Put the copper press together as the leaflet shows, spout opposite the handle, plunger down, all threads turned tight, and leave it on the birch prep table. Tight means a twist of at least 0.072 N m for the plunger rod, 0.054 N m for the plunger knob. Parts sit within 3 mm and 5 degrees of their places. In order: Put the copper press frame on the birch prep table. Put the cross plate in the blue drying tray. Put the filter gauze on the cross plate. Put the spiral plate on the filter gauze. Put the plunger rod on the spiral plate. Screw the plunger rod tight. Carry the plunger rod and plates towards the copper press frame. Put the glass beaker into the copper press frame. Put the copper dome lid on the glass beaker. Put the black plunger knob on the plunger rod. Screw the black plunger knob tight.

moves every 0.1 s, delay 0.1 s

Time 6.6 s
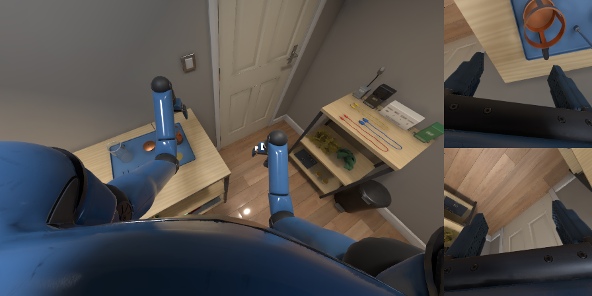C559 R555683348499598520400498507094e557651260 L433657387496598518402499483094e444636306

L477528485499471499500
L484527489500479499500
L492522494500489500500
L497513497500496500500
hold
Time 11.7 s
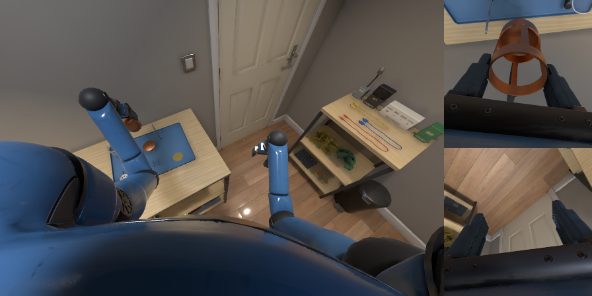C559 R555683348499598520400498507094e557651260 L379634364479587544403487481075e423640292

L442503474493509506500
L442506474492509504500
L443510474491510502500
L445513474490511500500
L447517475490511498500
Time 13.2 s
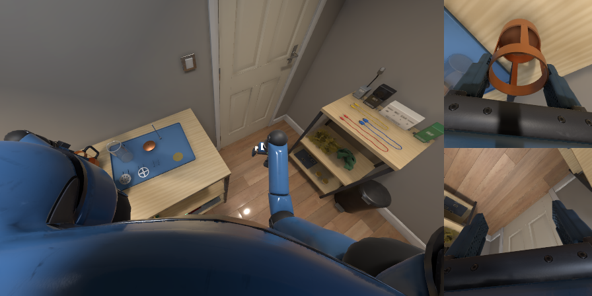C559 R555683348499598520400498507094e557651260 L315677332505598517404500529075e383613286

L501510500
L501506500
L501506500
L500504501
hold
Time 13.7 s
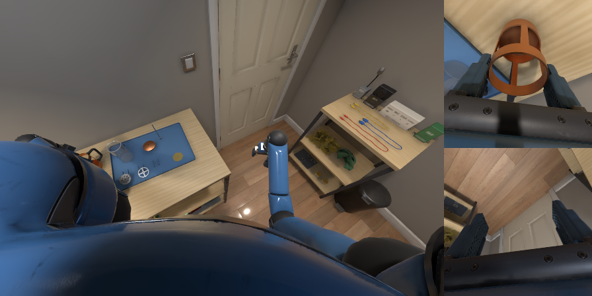C559 R555683348499598520400498507094e557651260 L315682332505598517404500529075e383613287

hold
hold
L501499499500500500515
hold
hold
hold
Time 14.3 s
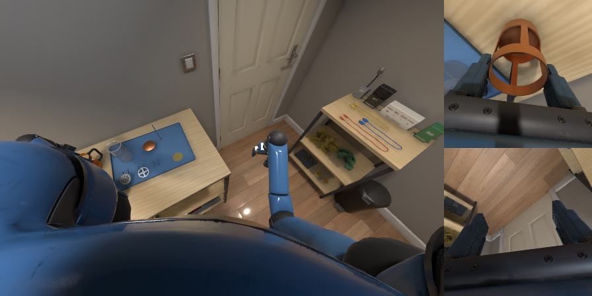C559 R555683348499598520400498507094e557651260 L315681332505599517404500529075e383613287

hold
L500500500
hold
hold
hold
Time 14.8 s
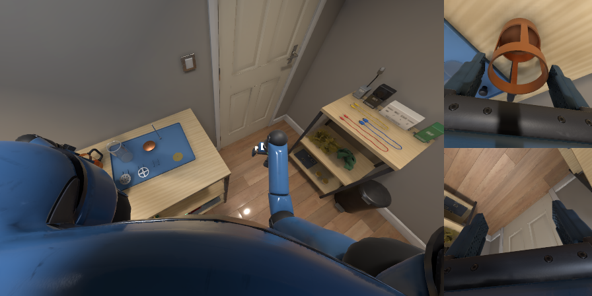C559 R555683348499598520400498507094e557651260 L315681332505598517404500529090e383613287

R500495500e500496500 L500495500e500496500
R500487500e500488500 L500487500e500488500
R500480500e500481500 L500479500e500482500
R500476499e500479501 L500475499e501481500
R500475499e500479501 L501476499e501482499
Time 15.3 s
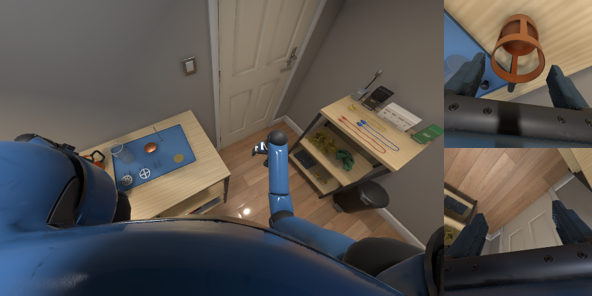C559 R555681348499598520400498507094e557651260 L315680332505598517404500529090e383613287

R500478500e500480501 L501479499e500481500
R500482500e500480500 L500482500e500479500
R500490500e500483498 L500489500e499480501
hold
L500500500
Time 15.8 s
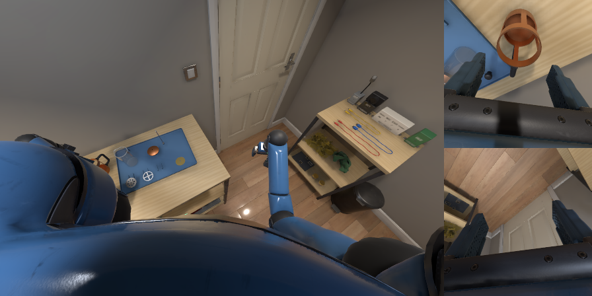C559 R555683348499598520400498507094e557651260 L315682332505598517404500529090e383613287

hold
hold
hold
R501499500 L509490499500496500480
L520482498500491500500
L534487496500487499500
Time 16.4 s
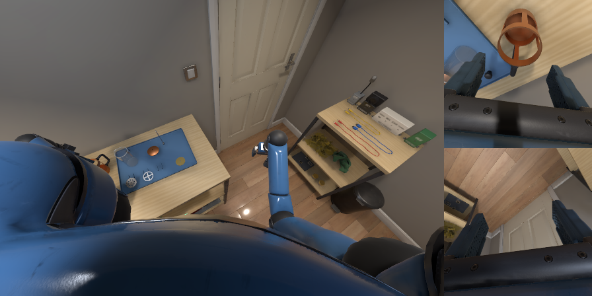C559 R555683348499598520400498507094e557651260 L318679332504598517403500525088e388620285

L543495494500483499500
L551503494499480499500
L556509494500478498500
L557514493500477498500
L557518492500477498500
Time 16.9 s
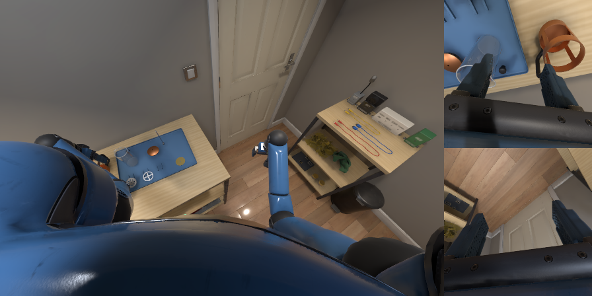C559 R555683348499598520400498507094e557651260 L343679330499598517401501489070e412641277

L556521493501477498500
L556524493501478498500
L554526493501479498500
L551529494502480498500
L543531495502483498500
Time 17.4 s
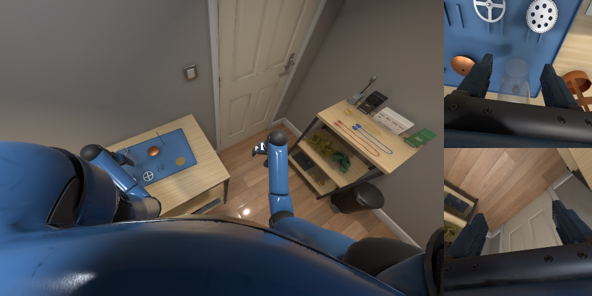C559 R555683348499598520400498507094e557651260 L373692327494598518414504449070e438652264

L535531495501486498500
L524528497501490499500
L513524498501495499500
L506516499500498499500
hold
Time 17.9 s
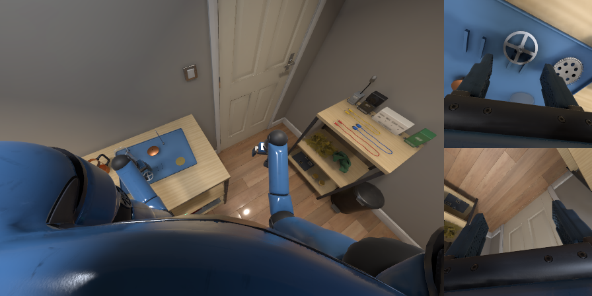C559 R555683348499598520400498507094e557651260 L388707325493598518426507433070e447654257

hold
L500501500501500501500
L499512499501500503500
L499522499501500504500
L499521499501500503500
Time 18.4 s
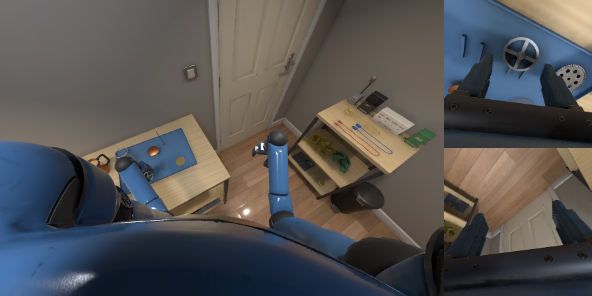C559 R555683348499598520400498507094e557651260 L388711325490598519426505433070e448654256

L499514499
L500507500
hold
L500502500500500500497
hold
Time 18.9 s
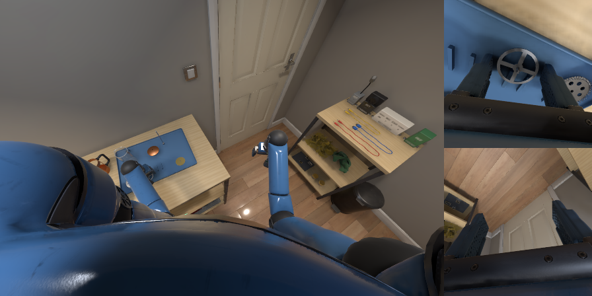C559 R555683348499598521400498507094e557651260 L387716325488597519426504433070e448654256

hold
L501502500500500499497
hold
L501502501501501499497
hold
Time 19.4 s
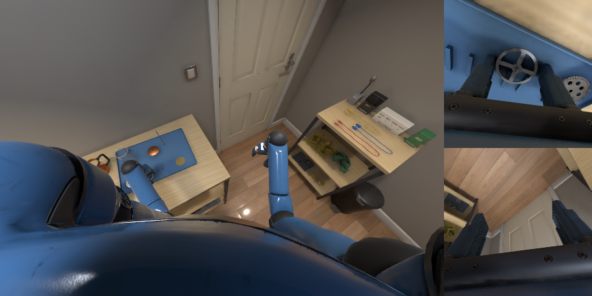C559 R555683348499598521400498507094e557651260 L387716325487597518426503433063e449654256

L501502501501500499497
hold
L501502501500500499497
hold
L501501501501500499497
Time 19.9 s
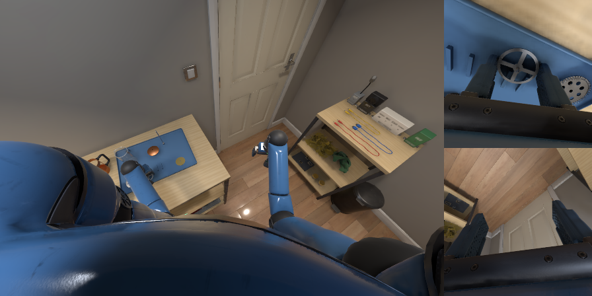C559 R555683348499598521400498507094e557651260 L387716325488597518426503433058e448654256

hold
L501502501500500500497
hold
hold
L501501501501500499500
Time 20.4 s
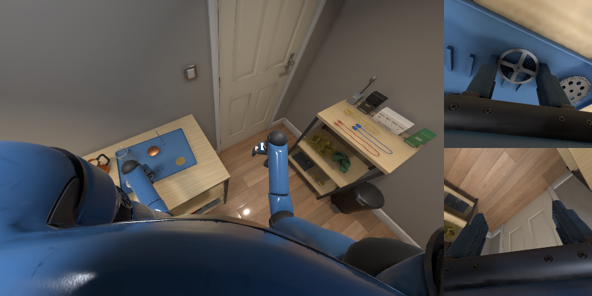C559 R555683348499598521400498507094e557651260 L387716325487597518426503433057e448654256

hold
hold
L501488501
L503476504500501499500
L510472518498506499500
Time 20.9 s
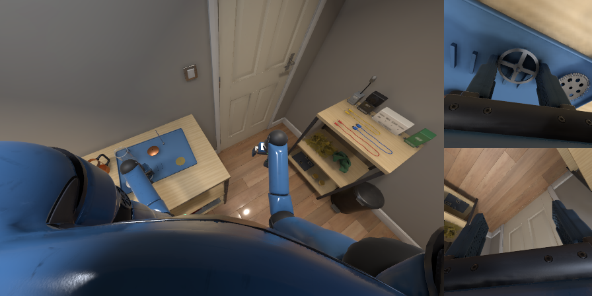C559 R555683348499598520400498507094e557651260 L388711326488597519425504434057e449654255

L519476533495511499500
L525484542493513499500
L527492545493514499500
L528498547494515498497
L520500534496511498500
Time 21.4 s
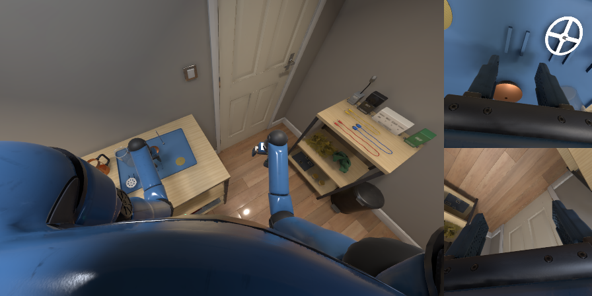C559 R555683348499598520400498507094e557651260 L401704348493599510411499454054e441651272

L508499514498505499500
hold
L500499498
L499499498500499500500
L493500489502490500500
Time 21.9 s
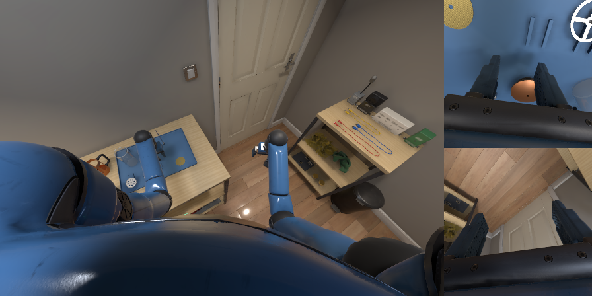C559 R555682348499598521400498507094e557651260 L403704352495600508410499457051e440650276

L486501478504479500500
L482502469506472499500
L480502466507469499500
L480502465507469498500
L481502466507470498500
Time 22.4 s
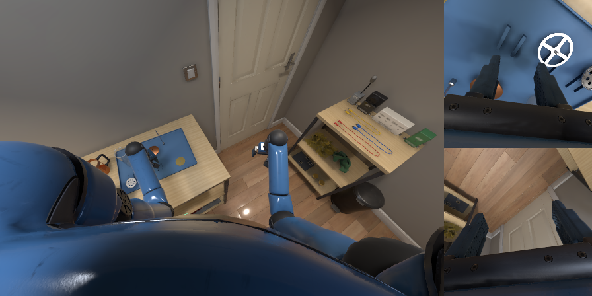C559 R555683348499598520400498507094e557651260 L393705336491598515442507419051e445653262

L484503472506475498500
L488504480504482499500
L493503489502490500500
L498501497501496500500
hold
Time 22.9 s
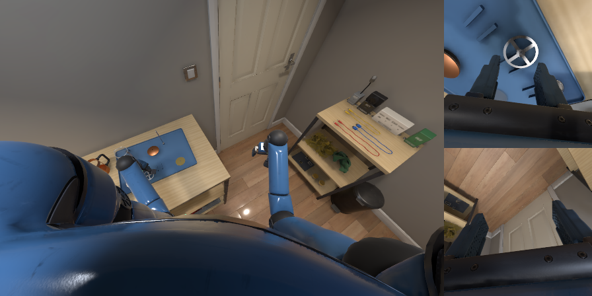C559 R555683348499598520400498507094e557651260 L388706326488597519469515406051e449654255

L500500500
hold
hold
L500500500
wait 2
L501511500500501499471
L502521499
L501520500501501499500
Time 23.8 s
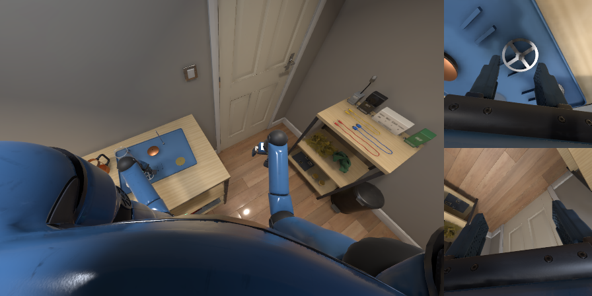C559 R555683348499598520400498507094e557651260 L389711326489597519468515406051e449654255

L500514501
L499507501
hold
L500499500
L500499500500500500478
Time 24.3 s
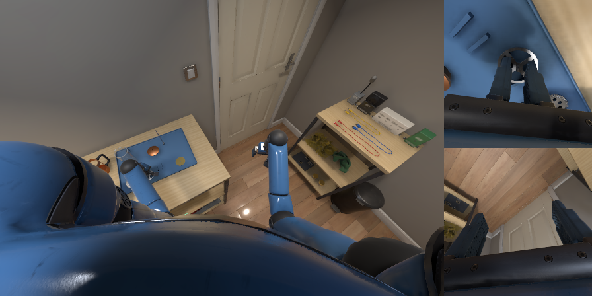C559 R555683348499598520400498507094e557651260 L388715326489597520467516407022e449654255

hold
hold
hold
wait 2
L502486503499501500500
L506472510498503500500
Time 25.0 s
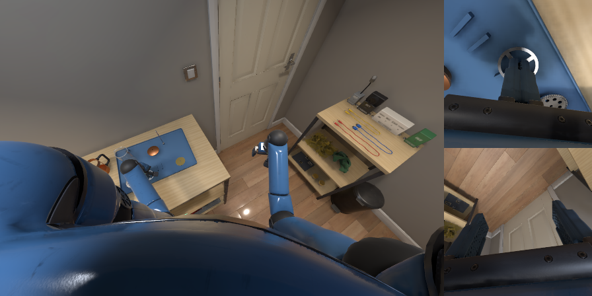C559 R555683348499598520400498507094e557651260 L389714326490597520467516407004e448654256

L516473526496509500500
L525482541493514500500
L529490550492516499500
L530496553492517498500
L531502553492517497500
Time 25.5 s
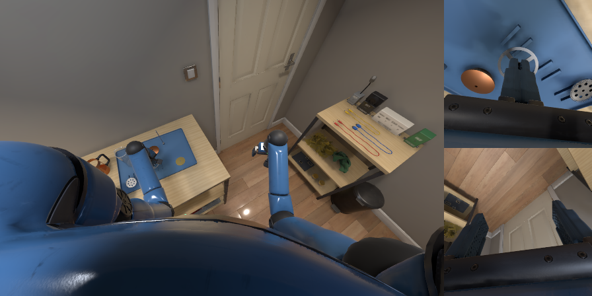C559 R555683348499598521400498507094e557651260 L399704346493599511448506415004e441651273

L530506551493517497500
L527511544494515497500
L522516535496512498500
L514519522498508498500
L506519511499504499500
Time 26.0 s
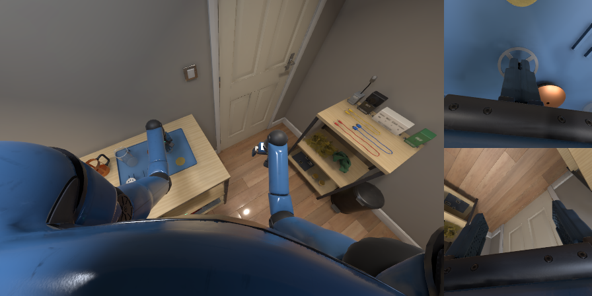C559 R555683348499598520400498507094e557651260 L413710370499600500426499432004e437642295

L501515503
L500510500
L500507500
L500506500
hold
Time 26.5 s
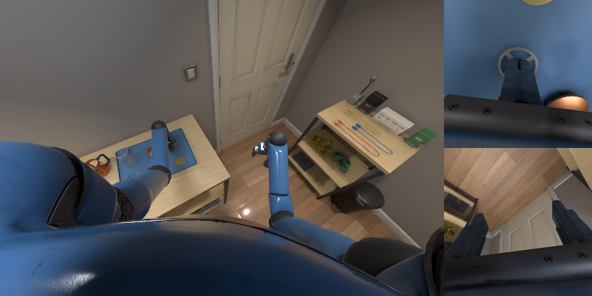C559 R555683348499598520400498507094e557651260 L414716372500600499425500434004e437641298

hold
hold
L500502499500500500522
hold
hold
hold
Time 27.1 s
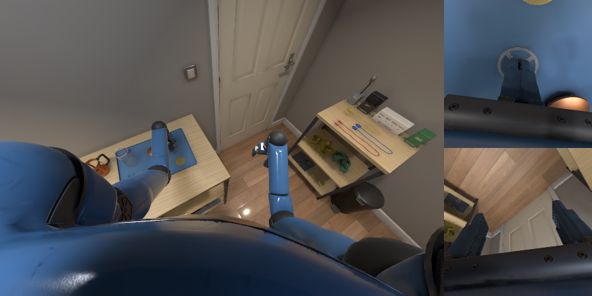C559 R555683348499598520400498507094e557651260 L414717372500600499425499434019e437641298

L500501500
hold
L500499500500500500540
L501486499500500500540
L504474496500501500531
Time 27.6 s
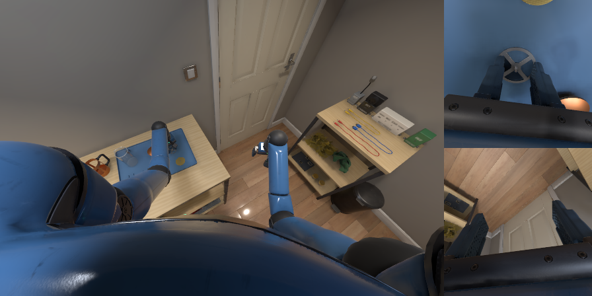C559 R555683348499598520400498507094e557651260 L414714372500600500425500434054e437641297

L515476481500505500500
L527485466500508500500
L530494461500509500500
L527501465499508500500
L521504473499506499500
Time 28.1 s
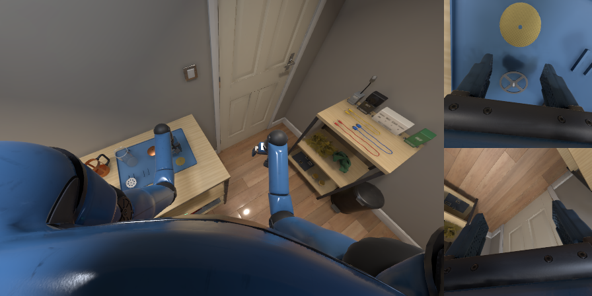C559 R555683348499598521400498507094e557651261 L427708357499600500417499444070e445650280

L515504481500505499500
L508503490
hold
hold
hold
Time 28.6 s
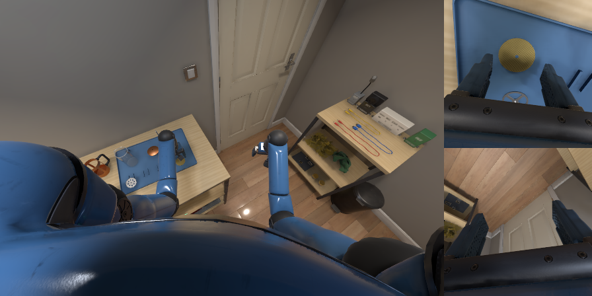C559 R555683348499598520400498507094e557651260 L431709352500600500415500447070e447651273

L501510499
L502519499
L502518499
L501512500
L500509500
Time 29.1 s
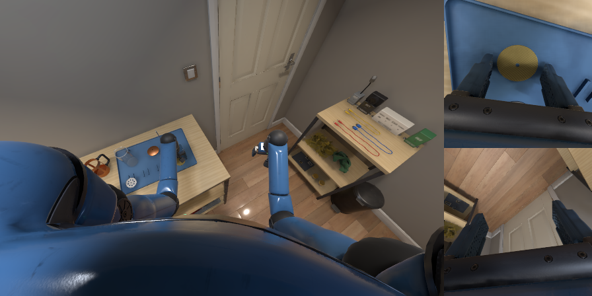C559 R555683348499598520400498507094e557651260 L432716352500600500415500447070e447651274

L500508500
L500505500
hold
hold
L500504500499500500500
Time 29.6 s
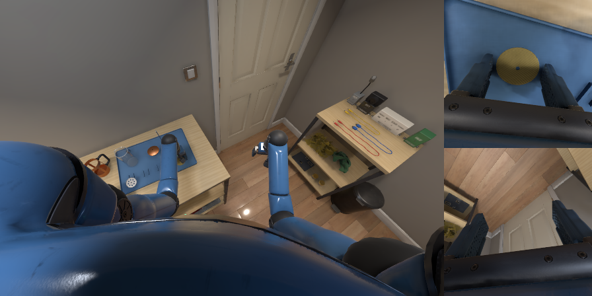C559 R555683348499598521400498507094e557651261 L432717352500600500415500447070e447651275

hold
hold
L500504500500500500497
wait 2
L500504500499500500496
hold
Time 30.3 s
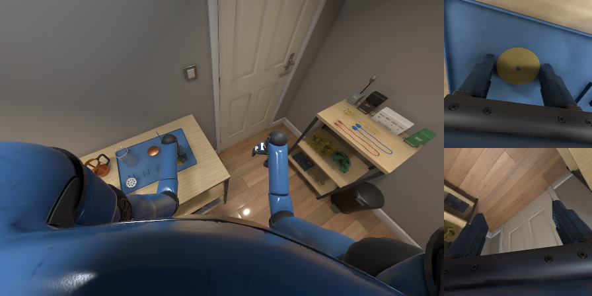C559 R555683348499598521400498507094e557651261 L432717353500600500415500448067e446651275

L499504499500500500497
hold
L500504499499500500497
hold
L500504499500500500497
